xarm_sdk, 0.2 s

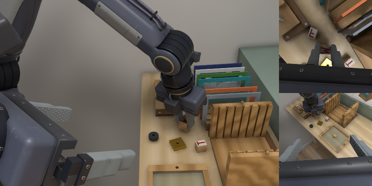R 377 -139 269, 53 58 -62, 72 -69 -4, 110. L 545 135 40, 17 19 -97, 75 -66 0, 23. Camera 451 -374 488, -3 82 -57, 100 -2 -8
right.set_servo_cartesian([377.2, -138.8, 268.7, -176.7, -51.8, 43.7])
right.set_gripper_position(850)
left.set_servo_cartesian([545.2, 135.0, 40.4, 180.0, -14.7, 49.0])
left.set_gripper_position(179)

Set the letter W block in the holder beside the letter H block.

right.set_servo_cartesian([376.9, -139.0, 268.8, -176.8, -51.8, 43.8])
left.set_servo_cartesian([543.1, 143.3, 61.9, 182.1, -12.3, 35.5])
left.set_gripper_position(0)
